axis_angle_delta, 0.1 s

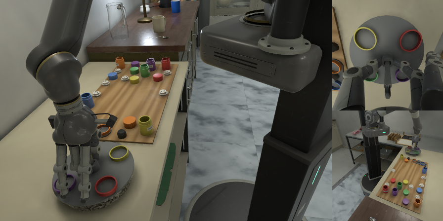R 236 498 77, -1 0 -100, -68 73 1, 25, tips 0 -26 175, 30 108 170, 0 23 177, -30 95 176. Base. Camera -259 594 533, 66 -49 -56, -64 -77 -8

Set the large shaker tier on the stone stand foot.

position: 0.1 0.0 -1.4; rotation: 0.68 -0.46 -0.57 0.1; gripper: 1.0; thumb: 0.0 2.5 -1.1; index: 0.0 0.1 -0.1; middle: 0.0 -3.7 -1.8; ring: 0.0 0.0 0.0
base: 0.0 0.0 0.0
